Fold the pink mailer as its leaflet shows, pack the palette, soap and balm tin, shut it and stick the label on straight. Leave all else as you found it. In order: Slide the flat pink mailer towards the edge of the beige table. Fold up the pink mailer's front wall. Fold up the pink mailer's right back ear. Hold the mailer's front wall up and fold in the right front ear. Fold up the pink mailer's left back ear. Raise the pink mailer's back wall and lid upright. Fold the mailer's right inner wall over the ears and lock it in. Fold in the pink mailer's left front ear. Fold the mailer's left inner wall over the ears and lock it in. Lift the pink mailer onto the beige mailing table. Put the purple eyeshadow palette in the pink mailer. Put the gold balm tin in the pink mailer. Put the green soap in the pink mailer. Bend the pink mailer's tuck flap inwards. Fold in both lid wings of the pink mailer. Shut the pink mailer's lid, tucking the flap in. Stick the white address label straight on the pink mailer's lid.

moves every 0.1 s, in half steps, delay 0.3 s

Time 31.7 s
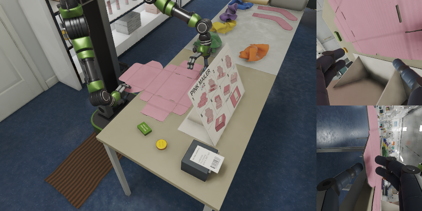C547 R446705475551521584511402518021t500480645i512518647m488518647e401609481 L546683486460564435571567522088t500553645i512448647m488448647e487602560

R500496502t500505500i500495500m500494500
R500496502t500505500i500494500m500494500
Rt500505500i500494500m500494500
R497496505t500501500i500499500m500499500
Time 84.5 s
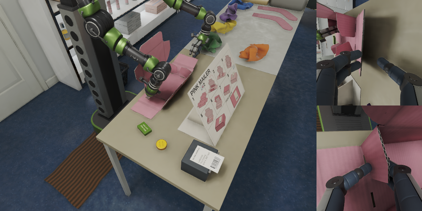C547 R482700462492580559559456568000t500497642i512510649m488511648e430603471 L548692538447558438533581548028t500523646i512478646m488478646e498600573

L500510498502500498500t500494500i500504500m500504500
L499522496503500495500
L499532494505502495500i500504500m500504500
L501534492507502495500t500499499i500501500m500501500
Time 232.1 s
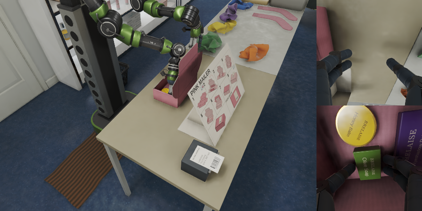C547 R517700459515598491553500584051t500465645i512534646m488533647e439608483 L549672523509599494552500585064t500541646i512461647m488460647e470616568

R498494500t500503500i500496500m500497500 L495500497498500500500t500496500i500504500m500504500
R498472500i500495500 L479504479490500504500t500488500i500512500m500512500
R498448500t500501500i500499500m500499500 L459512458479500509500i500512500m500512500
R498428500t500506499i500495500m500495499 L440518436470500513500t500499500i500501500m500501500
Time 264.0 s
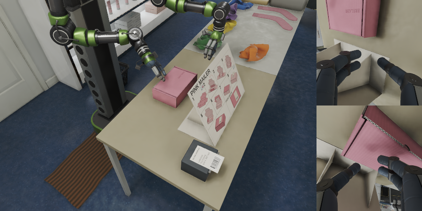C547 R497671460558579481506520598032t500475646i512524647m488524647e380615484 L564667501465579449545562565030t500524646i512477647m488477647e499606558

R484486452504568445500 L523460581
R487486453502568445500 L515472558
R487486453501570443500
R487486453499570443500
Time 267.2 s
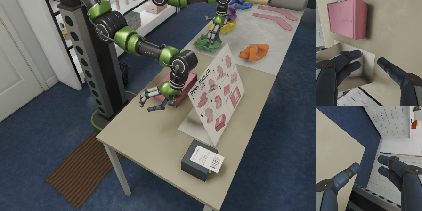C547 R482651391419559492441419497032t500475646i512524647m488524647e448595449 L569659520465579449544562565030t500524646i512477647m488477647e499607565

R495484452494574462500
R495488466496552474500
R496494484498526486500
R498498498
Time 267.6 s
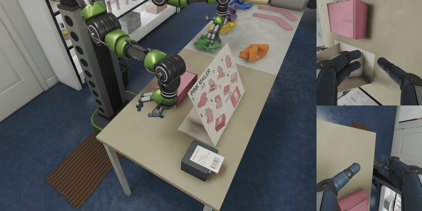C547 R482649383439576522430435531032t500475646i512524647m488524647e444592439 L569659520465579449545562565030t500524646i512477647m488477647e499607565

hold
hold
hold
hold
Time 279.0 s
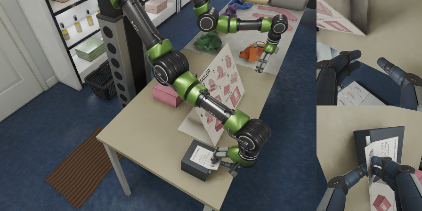C547 R549684346451582530430442542000t500496644i512511646m488511647e505611398 L630680478464579450546562564030t500524646i512477647m488477647e561628524

R494472503t500512494i500486494m500485493
R491462505i500485493m500484493
R487456508
R485452510t500512494i500485493m500483492
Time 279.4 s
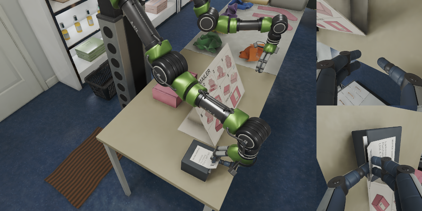C547 R549682346451582530430443542000t500498643i512510646m488510647e504612399 L630680478464579450546562564030t500524646i512477647m488477647e561628524

R485448508t500513492i500484492
R485448510t500514492i500483492m500482491
R481440511
R478432514t500515491i500482491m500481490
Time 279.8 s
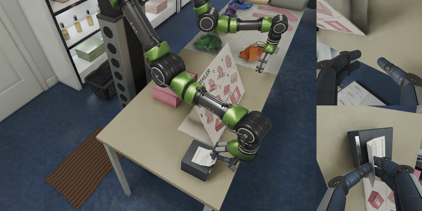C547 R547674347451582530430443542000t500498643i512510646m488510647e502615402 L630680478464579450546562564030t500524646i512477647m488477647e561628524

R472422516
R471422519t500516490i500481490m500480489
R478442514
Rt500517490i500480490m500479489
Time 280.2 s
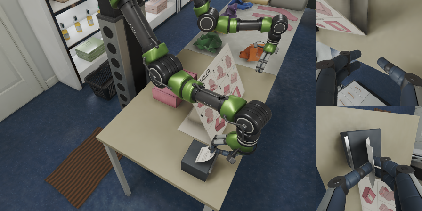C547 R545666349451582530430443543000t500498642i512509646m488510647e500617403 L630680478464579450546562564030t500524646i512477647m488477647e561628524

hold
Rt500518489i500479489m500478488
hold
Rt500520488i500478488m500476487
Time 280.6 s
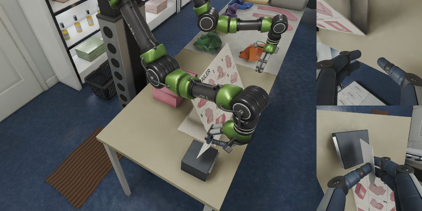C547 R541655351451582530430443543000t500498642i512509646m488509646e498619404 L630680478464579450546562564030t500524646i512477647m488477647e561628524

hold
R498490502t500521487i500477487m500475486
R498474502
R500462500
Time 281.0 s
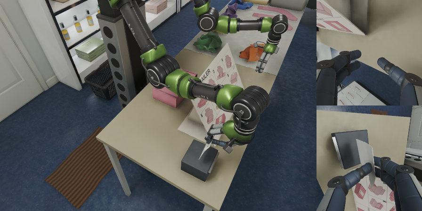C547 R541655351451582530430443542000t500499642i512509646m488509646e498618404 L630680478464579450546562564030t500524646i512477647m488477647e561628524

R500456500
R500464500
R500476500
hold
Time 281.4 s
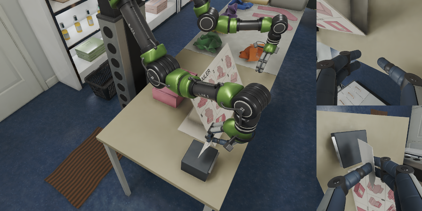C547 R541651351451582530430443542000t500499642i512509645m488509646e499618403 L630680478464579450546562564030t500524646i512477647m488477647e561628524

hold
Rt500520488i500476486
hold
B497500500
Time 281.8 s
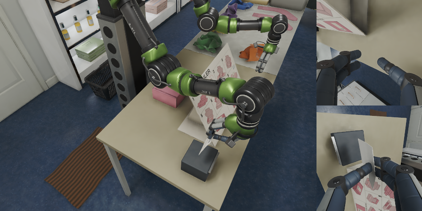C547 R541648351451582530430443542000t500499642i512509645m488509646e500617403 L630680478464579450546562564030t500524646i512477647m488477647e561628524

B488500500
B475500500
B461500500
Rm500474485 B449500500
B440500500
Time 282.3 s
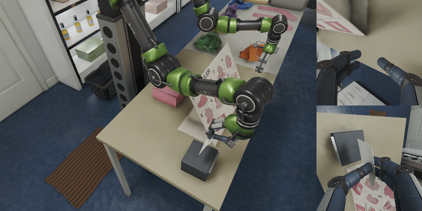C547 R541648351451582530430443542000t500499642i512509645m488509646e498617403 L629680479463579450546562564030t500524646i512477647m488477647e559628525

B435500500
B433500500
B435500500
B439500499
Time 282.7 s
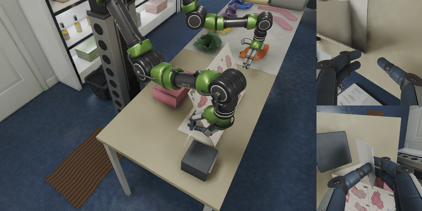C547 R521647364451582530430443542000t500498642i512509645m488509646e476617418 L609680492464579450546562564030t500524646i512477647m488477647e537628540

B446500499
Rt500519489 B455500500
B467500501
B480500500
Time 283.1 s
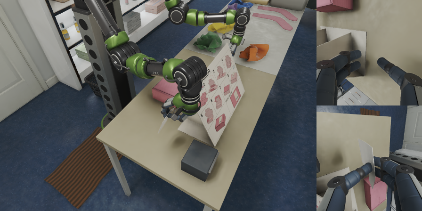C547 R501648377451582530430443542000t500498642i512509645m488509646e460617429 L590680505464579450546562564030t500524646i512477647m488477647e521628551

hold
hold
hold
hold
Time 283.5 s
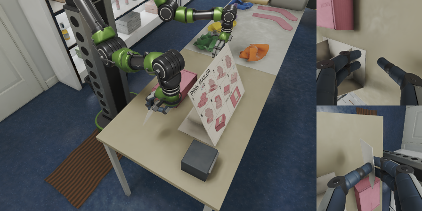C547 R488647386451582530430443543000t500498642i512509645m488509646e448617437 L577679513464579450546562564030t500524646i512477647m488477647e509628559

hold
hold
Ri500475485m500474484
hold
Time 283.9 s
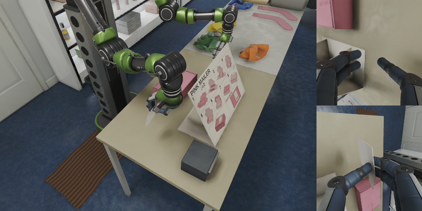C547 R490648384451582530430442542000t500498642i512509645m488509646e448617437 L579680512463579450546562564030t500524646i512477647m488477647e509628559

hold
hold
hold
Rt500518490
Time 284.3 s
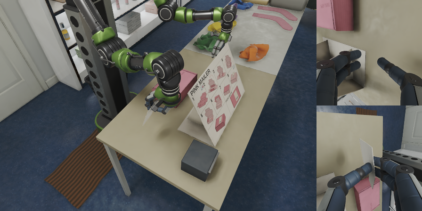C547 R489648385451582530430443543000t500498642i512509645m488509646e448617437 L578680513464579450546562564030t500524646i512477647m488477647e509628559

R497498505500498500500 L496498501500498500500
R504502526492478503500 L486496498496478503500
R510510553483452509500 L472494492493452507500
R516514578476430514500 L460490490490430512500
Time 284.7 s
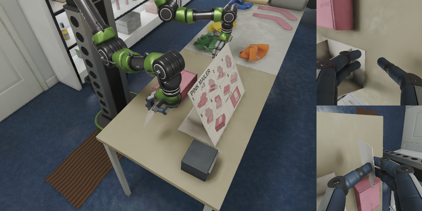C547 R489648385451582530430443542000t500498642i512509645m488509646e448617437 L578680513464579450546562564030t500524646i512477647m488477647e509628559

R516516591472422516500 L454490489490420514500
R517516595471420519500 L451488487488418514500
R514518593471420519500 L451490483490418516500
R514520591472418518500 L453488481491418518500
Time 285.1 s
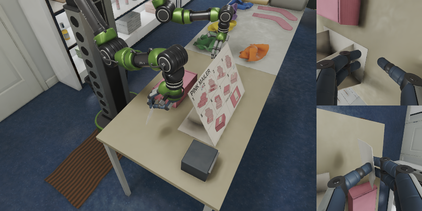C547 R490649391444582512424443531000t500498642i512508645m488509646e447621445 L575679511473576441529565570030t500524646i512477647m488477647e503631561

R514520589472418518500 L453488481493418519500
R512520589472418518500 L455488481493418521500
R512520591472420516500 L455488481493418521500
R510520590472420516500 L456488478493418523500
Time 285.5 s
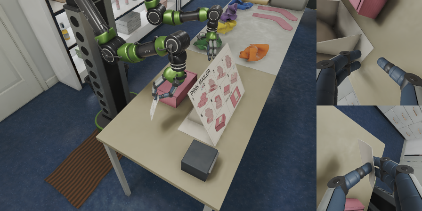C547 R493652406439574470422438504000t500498642i512508645m488509646e442630462 L567677508499571430489570571030t500524646i512477647m488477647e490636565

R510520590472420516500 L458488478496418525500
R509520588472420518500 L460486476498420529500
R509520586472420518500 L462486476499420531500
R507522584472420516500 L464484475501422532500
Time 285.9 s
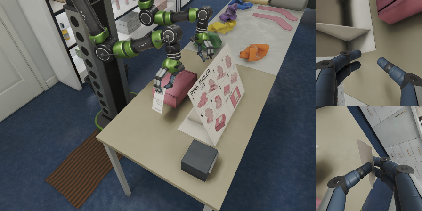C547 R496655420456560433433428480000t500498642i512508645m488509646e429636475 L561675505524570433450568553030t500524646i512477647m488477647e478638569

R507520584472420516500 L464486475501422534500
R505520584470420517500t500518491i500475484m500473483 L466484475504424536500
R507518584470420517500 L468484475504424538500
R507520582470420517500 L470482474506426540500
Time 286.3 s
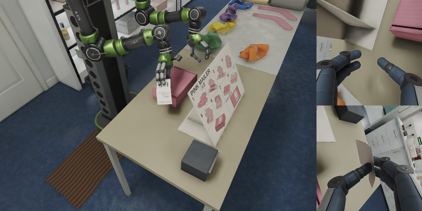C547 R499658434489544411455418466000t500498642i512508645m488509646e413638481 L555673501541575448421557521030t500524646i512477647m488477647e473638570

R507520582470420517500 L472482474506426542500
R506520580470420517500 L473482472507426543500
R506518580468420515500 L476484473509428545500
R508516578468420515500 L478484473509428547500
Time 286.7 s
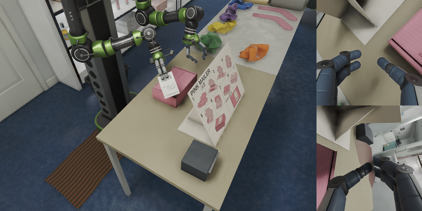C547 R502662450534527410484407466000t500498643i512508645m488509646e394637478 L549671496541587471409536479030t500524646i512477647m488477647e477638567

R508516576468422513500 L478482473511430547500
R505512556475442510500 L478482473512430549500
R501506532 L480484475512434549500
L485488482508450537500
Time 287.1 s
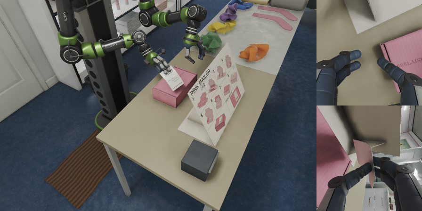C547 R504664463566517427503402479000t500498643i512508645m488509646e385635474 L545668493528595489417518447030t500524646i512477647m488477647e481637562

hold
hold
R498500502500500500500 L498498502
hold
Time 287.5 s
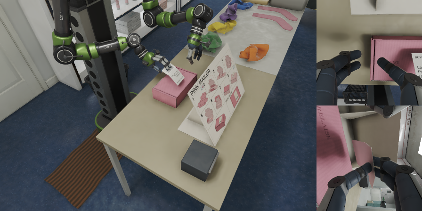C547 R505666470582514444511401492000t500498643i512508645m488509646e380634472 L541666488502600501440502420030t500524646i512477647m488477647e488635556

hold
hold
R500498500
R500498500 L500500502
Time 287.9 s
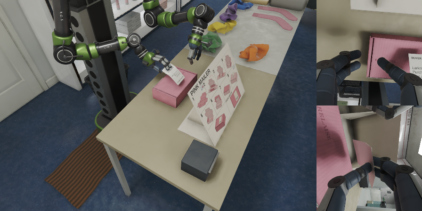C547 R505666470582514445511401492000t500498643i512508645m488509646e380634472 L541666488499600502444501417030t500524646i512477647m488477647e489635556

R500498500
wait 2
R502508498
R506516497500502500500
R508524497
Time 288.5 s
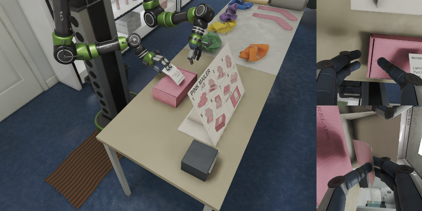C547 R505666470582514445511401492000t500498643i512508645m488509646e380634472 L541666488499600502443501418030t500524646i512477647m488477647e489635556

R510526496500504502500
R508524497505502509500
R504524497513502518500
R500522500518500526500
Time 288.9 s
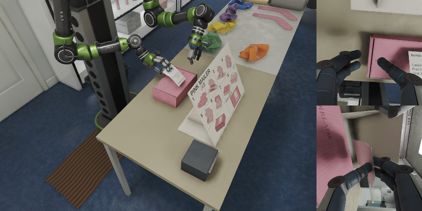C547 R506669469582514444511401492000t500498643i512508645m488509646e381634473 L541666488499600502443501418030t500524646i512477647m488477647e489635556

R498522500523500531500
R498520502524500535500
R498518502526500536500
R497516505526500536500
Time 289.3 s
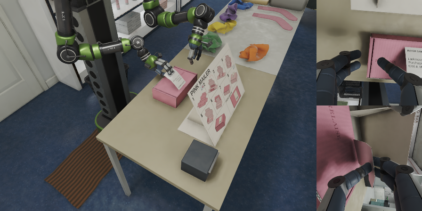C547 R507673469579524444519403486000t500498643i512508645m488509646e383635474 L541666488499600502443501418030t500524646i512477647m488477647e489635556

R497516505526500536500
R496514503526500534500
R498512502523500533500
R498508502516500524500
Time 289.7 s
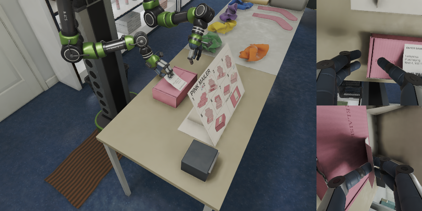C547 R507677469572547449538412473000t500498643i512508645m488509646e388636478 L541666488499600502443501418030t500524646i512477647m488477647e489635556

hold
Rt500517491i500474483m500472482
hold
hold
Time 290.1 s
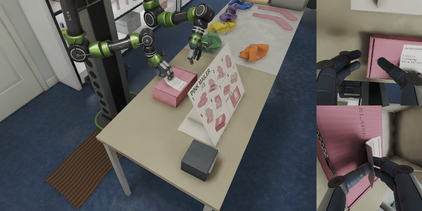C547 R506680470561566457554425462000t500498643i512508645m488509646e396638480 L541666488499600502443501418030t500524646i512477647m488477647e489635556

hold
hold
R496498503
hold
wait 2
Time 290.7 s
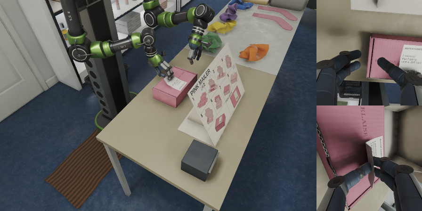C547 R506680470560568458556426461000t500498643i512508645m488508646e397638481 L541666488499600502443501418030t500524646i512477647m488477647e489635556

hold
R496498503 L481506479500498500500
R495498505500502500500 L462514453
L444524426
R495500505502504500500 L434528413
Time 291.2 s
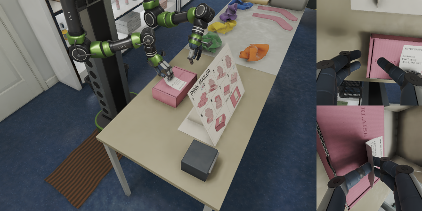C547 R506680470560568457556426461000t500498643i512508645m488508646e396638480 L541666488499600502444501417030t500524646i512477647m488477647e489635556

L429530406
L429532406
R496498503 L436528415
L447526429
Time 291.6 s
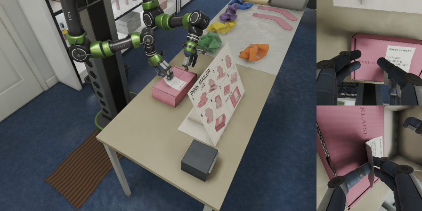C547 R505680470559568457555427460000t500498643i512508645m488508646e396638480 L532670476499600502444501417030t500524646i512477647m488477647e487634553

L465532455
L481538479
L493540495
L498536502
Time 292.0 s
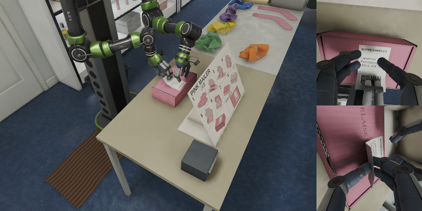C547 R505680471559568457555427459000t500498643i512508645m488508646e396638480 L522675462499600502444502417030t500524646i512477647m488477647e486633547

L500528502
L500520502
hold
L500508502
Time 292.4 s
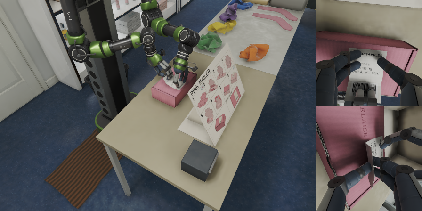C547 R505680471559568457555427459000t500498643i512508645m488508646e396638480 L521682460499600502444501417030t500524646i512477647m488477647e485633547

hold
Lt500502501
hold
Rt500513493i500480488m500478487
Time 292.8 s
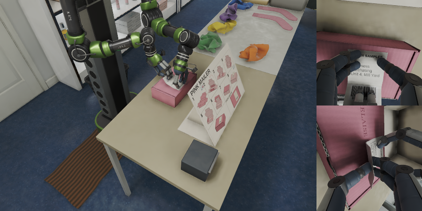C547 R505680471559568457555427459000t500498643i512508645m488508646e396638480 L520683460499600501444501417029t500523645i512477646m488477646e485633546

Rt500505498i500493496m500492496 Lt500503501
Rt500499500i500501500m500501500
Rt500498500i500502500m500502500
Rt500496500i500503500m500503500
Rt500495500i500504499m500504499
Rt500485502i500509501m500508500 Lt500504502m500501501
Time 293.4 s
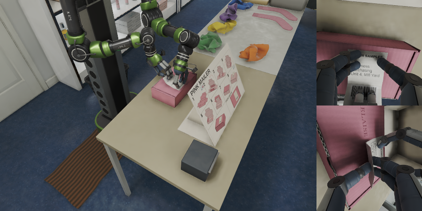C547 R505680471559568457555427459000t500497643i512510645m488510646e396638480 L521683460499600501444500417029t500523645i512477646m488477646e485633546

Rt500483502i500506501
Rt500483502
Rt500488501i500502501 Lt500504501
hold
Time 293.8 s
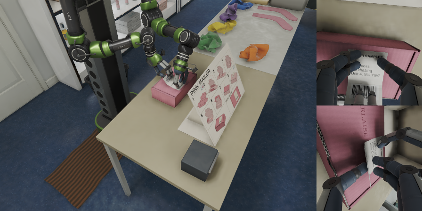C547 R505680471559568457555427459012t500487644i512516645m488516646e396638480 L521683460499600501444500417029t500523645i512477646m488477647e485633546

hold
R498500502t500498500 Lt500504501
Rt500499501
R496500503t500500501 Lt500505501
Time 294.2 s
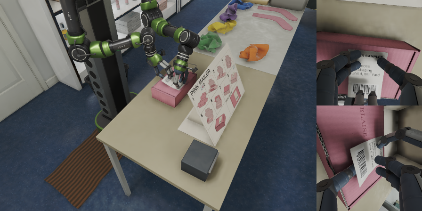C547 R505680471559568457555427460027t500475645i512518647m488519646e396638480 L521683460499600501444501417029t500523645i512477646m488477647e485633546

R491498507501498504500t500501501
R484496513503498506500t500502500 Lm500499500
R478494516505498507500t500502500
R473494520505498507500t500501500
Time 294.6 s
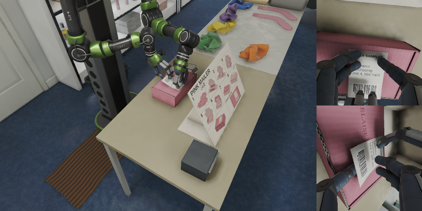C547 R505680471559568457555427460026t500475646i512519647m488519646e396638480 L521683460499600501444501417030t500524645i512477646m488478647e485633546

R473494520t500501500 L497506505
R473496522503498504500t500501500 Lt500502501
R474498518
R472500518
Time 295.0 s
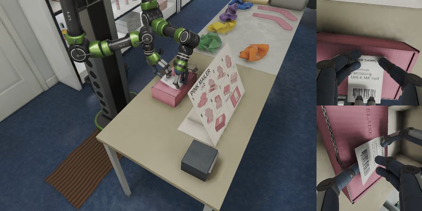C547 R501679473557571459558430459023t500478646i512519647m488519646e394638480 L521683460499600501444500417032t500526645i512477646m488477647e485633547

R462508526498500498500 Lt500501501
R449514536495500493500
R444526541492500489500 Lt500500501
R449534538494500489500
